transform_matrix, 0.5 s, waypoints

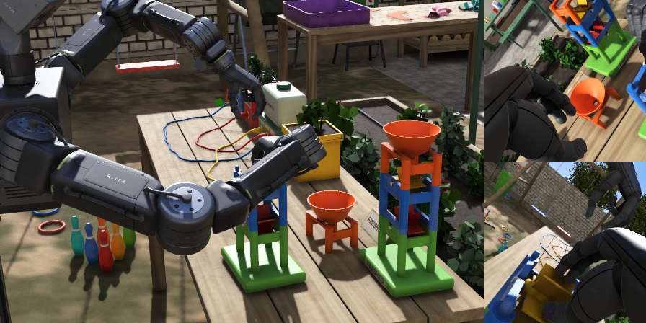R 525 -32 244, -15 48 -86, -11 86 50, 29, tips 13 19 105, 20 61 105, 5 61 105, -9 34 54, -18 33 50. L 523 119 325, 0 -1 -100, -95 30 0, 25, tips 13 -21 104, 19 -58 105, 5 -58 105, -8 -33 55, -18 -33 50. Base. Camera 253 -1428 795, 15 92 -35, 98 -18 -4
right matrix: -0.982 -0.106 -0.155 0.525 -0.169 0.860 0.482 -0.032 0.082 0.500 -0.862 0.244; gripper: 0.029; thumb: 0.013 0.019 0.105; index: 0.020 0.061 0.105; middle: 0.005 0.061 0.105; ring: -0.009 0.034 0.054; little: -0.018 0.033 0.050
left matrix: -0.297 -0.955 0.002 0.523 -0.955 0.297 -0.009 0.119 0.008 -0.004 -1.000 0.325; gripper: 0.025; thumb: 0.013 -0.021 0.104; index: 0.019 -0.058 0.105; middle: 0.005 -0.058 0.105; ring: -0.008 -0.033 0.055; little: -0.018 -0.033 0.050
base: 0.000 0.000 0.000

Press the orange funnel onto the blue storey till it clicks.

right matrix: -0.982 -0.106 -0.155 0.504 -0.169 0.860 0.481 -0.103 0.082 0.499 -0.863 0.278; thumb: 0.013 0.018 0.104; index: 0.020 0.060 0.106; middle: 0.005 0.060 0.105; ring: -0.009 0.034 0.055; little: -0.018 0.033 0.049
left matrix: -0.451 -0.854 0.260 0.572 -0.891 0.414 -0.184 0.126 0.049 -0.314 -0.948 0.261; gripper: 0.029; thumb: 0.013 -0.020 0.103; index: 0.020 -0.060 0.105; middle: 0.006 -0.060 0.105; little: -0.018 -0.032 0.051
base: 0.000 -0.001 -0.001
